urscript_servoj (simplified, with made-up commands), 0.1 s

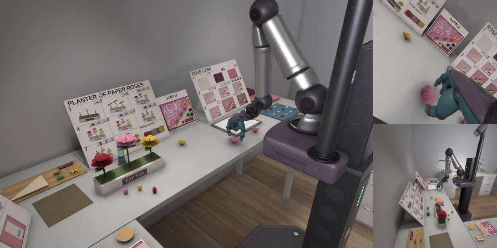R joints -7 38 -14 143 -16 -40 13, 385 -11 34, 2 0 -100, 100 2 2, 34, tips 15 13 125, 15 80 126, 6 44 74, -10 40 66, -22 39 59. Torso joints 654. Base. Camera -281 906 645, 67 -60 -44, -68 -74 -2
servoj([-0.1160, 0.6600, -0.2479, 2.5030, -0.2773, -0.6984, 0.2291])
rq_move(165)
set_thumb([0.015, 0.013, 0.125])
set_index([0.015, 0.080, 0.126])
set_middle([0.006, 0.044, 0.074])
set_ring([-0.010, 0.040, 0.066])
set_little([-0.022, 0.039, 0.059])
set_torso([0.654])
set_base([0.000, 0.000, 0.0000])

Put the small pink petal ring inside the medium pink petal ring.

servoj([-0.1145, 0.7118, -0.2436, 2.4914, -0.2633, -0.7390, 0.2233])
rq_move(164)
set_index([0.015, 0.081, 0.126])
set_middle([0.006, 0.044, 0.073])
set_little([-0.021, 0.039, 0.059])
